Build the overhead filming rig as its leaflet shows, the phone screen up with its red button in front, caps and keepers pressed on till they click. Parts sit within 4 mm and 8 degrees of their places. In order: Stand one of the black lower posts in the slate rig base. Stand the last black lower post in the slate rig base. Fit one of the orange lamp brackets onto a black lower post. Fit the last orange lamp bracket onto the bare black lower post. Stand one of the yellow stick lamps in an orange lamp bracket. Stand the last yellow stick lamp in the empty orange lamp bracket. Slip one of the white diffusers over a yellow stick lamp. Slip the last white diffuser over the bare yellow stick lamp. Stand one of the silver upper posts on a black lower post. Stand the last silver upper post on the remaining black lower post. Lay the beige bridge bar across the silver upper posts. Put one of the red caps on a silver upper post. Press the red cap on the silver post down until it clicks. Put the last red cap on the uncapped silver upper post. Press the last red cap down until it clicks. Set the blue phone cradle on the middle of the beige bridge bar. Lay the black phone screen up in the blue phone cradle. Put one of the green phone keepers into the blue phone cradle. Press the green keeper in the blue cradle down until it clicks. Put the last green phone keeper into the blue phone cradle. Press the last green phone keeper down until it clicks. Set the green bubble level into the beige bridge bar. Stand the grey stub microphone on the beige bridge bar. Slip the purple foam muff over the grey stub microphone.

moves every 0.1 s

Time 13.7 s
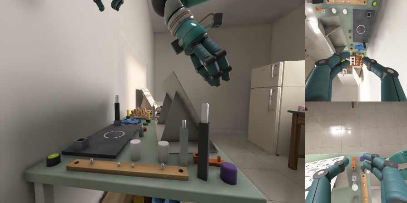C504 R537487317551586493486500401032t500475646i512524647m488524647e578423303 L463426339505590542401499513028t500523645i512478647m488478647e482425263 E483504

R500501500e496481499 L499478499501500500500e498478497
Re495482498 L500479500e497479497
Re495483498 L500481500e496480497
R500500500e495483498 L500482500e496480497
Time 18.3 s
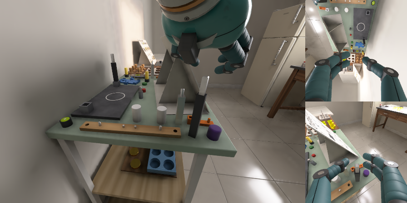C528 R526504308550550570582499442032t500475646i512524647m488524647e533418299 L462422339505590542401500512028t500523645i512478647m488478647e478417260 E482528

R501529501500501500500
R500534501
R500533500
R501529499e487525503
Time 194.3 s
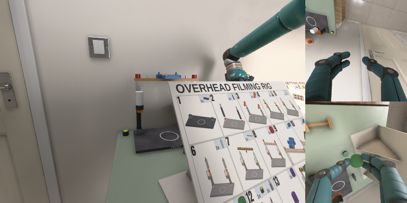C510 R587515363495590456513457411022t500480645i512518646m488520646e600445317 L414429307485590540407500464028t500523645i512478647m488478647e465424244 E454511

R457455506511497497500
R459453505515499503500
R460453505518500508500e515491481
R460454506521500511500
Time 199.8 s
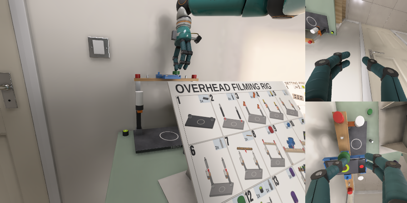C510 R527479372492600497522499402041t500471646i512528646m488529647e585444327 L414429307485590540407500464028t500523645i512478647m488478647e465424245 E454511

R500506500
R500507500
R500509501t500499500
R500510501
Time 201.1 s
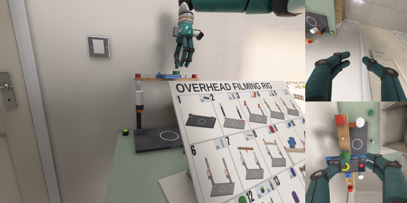C510 R529476371491600501522503402046t500466647i512530647m488529647e587443325 L414429307485590540407500464028t500523645i512478647m488478647e465424244 E454511

R527498484502500500500t500502499
R537511479502500498500
R542523477501500497500
R543530477500500496500
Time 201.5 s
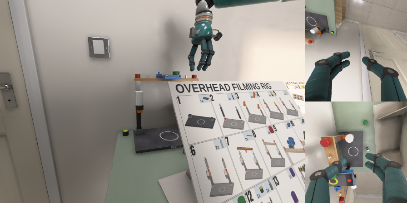C510 R545482362494600504522505403044t500468646i512530647m488529647e601440314 L414429307485590540407500464028t500523645i512478647m488478647e465424244 E454511

R542535479499500496500
R540540481e525495466
R536545485e521497470
R532548489e515498476
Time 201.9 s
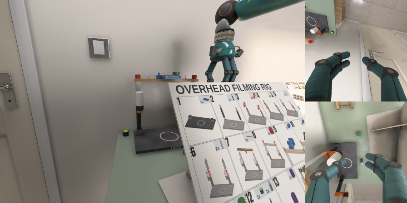C510 R562501355497600503522504402044t500468646i512530647m488530647e613438299 L414429307485590540407500464028t500523645i512478647m488478647e465425244 E454511

R528552493499500501500e509499484
R523554497499500502500e504501493
R518556501499500502500
R514556504499500502500
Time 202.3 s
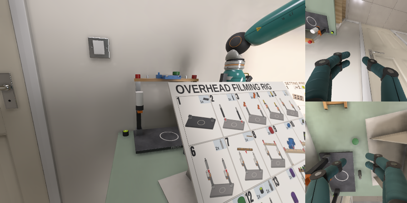C510 R571524354495600502522503402044t500468646i512530647m488530647e614438296 L414429307485590540407500464028t500523645i512478647m488478647e465425244 E454511

R510552506499500501500
R507548506499500499500
R505542506499500497500
R503535505499500496500
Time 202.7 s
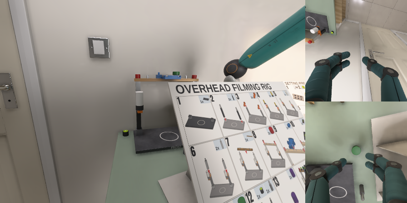C510 R574544357497600499522500402044t500468646i512530647m488530647e609441306 L414429307485590540407500464028t500523645i512478647m488478647e465425244 E454511

R502529503500500496500
R502523501
R501515500500500498500
R501507500
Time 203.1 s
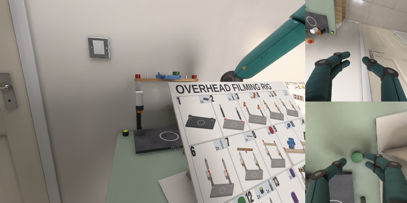C510 R574553358500600499522499402044t500468646i512530647m488530647e605444312 L414429307485590540407500464028t500523645i512478647m488478647e465425244 E454511

hold
hold
hold
R500508500
R500515499501500501500
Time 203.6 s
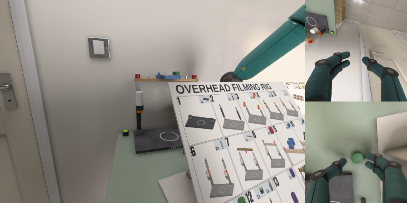C510 R574554358500600499522499402044t500468646i512530647m488530647e604445313 L414429307485590540407500464028t500523645i512478647m488478647e465425244 E454511

R500512499
R500504499500500500500
hold
hold
Rt500505500i500496500m500496500
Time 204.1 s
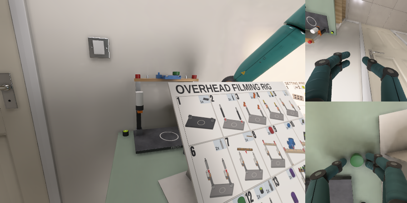C510 R574557357500600500522500402044t500469646i512530647m488530647e603445314 L414429307485590540407500464028t500523645i512478647m488478647e465425244 E454511

Rt500512500i500488500m500488500
Rt500504499i500497500m500497500
Rt500509497i500493498m500493498
Rt500514495i500489497m500489497
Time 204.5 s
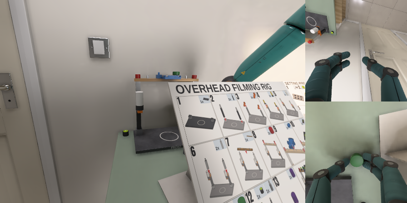C510 R574557357500600500522500402029t500477645i512523646m488523646e603445314 L414430307485590540407500464028t500523645i512478647m488478647e465425244 E454511

Rt500515496m500488497
R500498501i500490498
R499489500
R498477500499500499500i500490497
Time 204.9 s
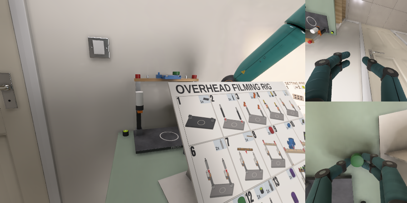C510 R574555357500600500522500402023t500480645i512521646m488519646e604445313 L414430307485590540407500464028t500523645i512478647m488478647e465425244 E454511

R496466499498500497500e510494486
R494457498497500495500e511495486
R492448498498500495500
R492442498499500496500
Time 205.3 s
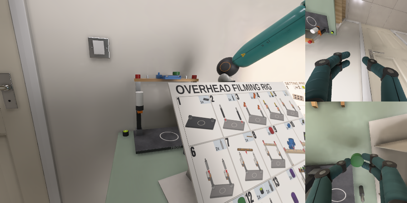C510 R572537357505600497522496402023t500480645i512520646m488519646e609442307 L414429307484590540407500464028t500523645i512478647m488478647e465425244 E454511

R491441497500500498500
R489440497502500501500
R485441499504500504500e510499484
R478443500505500507500e507502490
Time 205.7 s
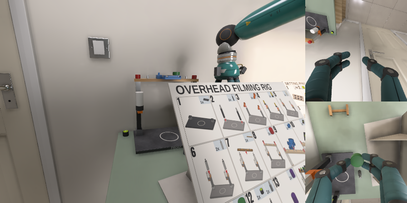C510 R567511355504600501522500402023t500480645i512520646m488519646e613440299 L414430307485590540407500464028t500523645i512478647m488478647e465425244 E454511

R470447503503500507500e498503505
R463451506500500505500
R456457509498500504500
R452461511497500503500
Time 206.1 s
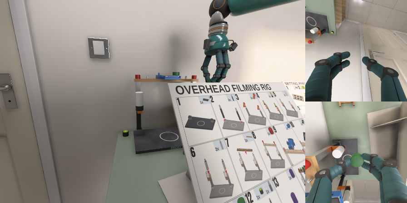C510 R552490357496600502522503402023t500480645i512520646m488519646e609441306 L414430307485590540407500464028t500523645i512478647m488478647e465425244 E454511

R450465513498500502500
R448470514499500502500
R446476517502500502500
R447483520505500502500
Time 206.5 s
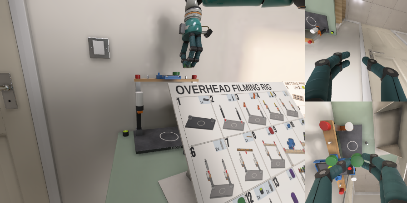C510 R530476363493600501522503402023t500480645i512520646m488519646e592442322 L414430307484590540407500464028t500523645i512478647m488478647e465425244 E454511

R451491521506500502500
R456497520506500501500
R463502518504500499500
R471505516501500497500e465501512
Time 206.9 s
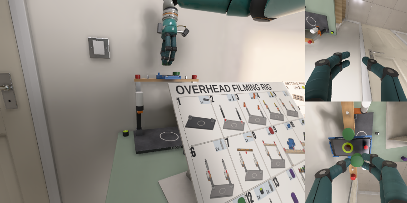C510 R511474372492599508522509403023t500480645i512520646m488519646e575444331 L414430307484590540407500464028t500523645i512478647m488478647e465425244 E454511

R481510512498500495500e472500509
R489513507497500495500
R496509503
R500504501
